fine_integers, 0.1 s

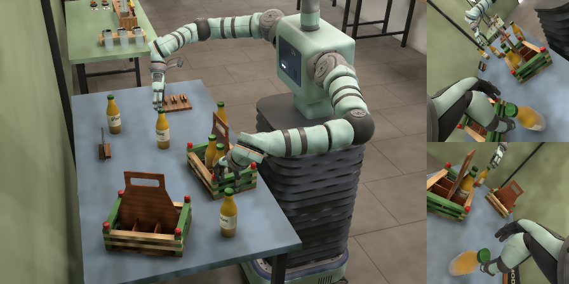R 549 -115 196, 0 0 -100, 39 92 0, 54, tips 12 6 105, 18 72 106, 3 72 105. L 459 415 196, 0 0 -100, -37 93 0, 54, tips 12 -6 104, 18 -73 105, 3 -73 105. Base. Camera 802 1418 1019, -24 -81 -54, -96 29 -1
54946,-11537,19550,6297,30776,-5,5358,1243,610,10458,1779,7213,10569,325,7243,10530,45902,41451,19647,5881,-30857,56,5382,1236,-625,10448,1778,-7269,10528,302,-7264,10481,0,0,0

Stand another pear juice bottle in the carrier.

54883,-11697,19205,6298,30777,-4,4723,1243,1210,10458,1779,6813,10569,325,6643,10530,45908,41444,19645,5880,-30855,55,5420,1245,-601,10447,1774,-7289,10528,305,-7283,10484,-1,-3,0
